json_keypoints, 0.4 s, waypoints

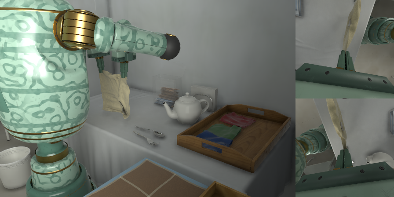R 389 -28 252, -1 9 -100, 100 -3 -1, 2. L 393 158 255, 1 -9 -100, -100 -1 -1, 2. Base. Camera -332 -884 495, 68 66 -31, 69 -72 -5
{"right": {"points": [389.6, -39.5, 371.3, 377.6, -28.0, 252.0, 399.4, -28.7, 251.7]}, "left": {"points": [391.7, 169.5, 374.5, 381.7, 158.4, 254.9, 403.4, 158.6, 255.1]}, "base": [0.0, 0.0, 0.000]}

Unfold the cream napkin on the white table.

{"right": {"points": [389.6, -39.5, 371.4, 377.1, -28.0, 252.1, 400.0, -28.8, 251.8]}, "left": {"points": [391.7, 169.5, 374.5, 381.1, 158.4, 255.0, 404.0, 158.5, 255.1]}}
